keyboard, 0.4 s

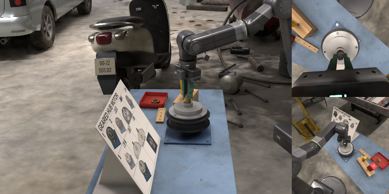R 143 627 1530, -1 100 0, 56 0 -83, 21. Base. Camera 806, -2 38 92, 100 4 0

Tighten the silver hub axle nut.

> z19
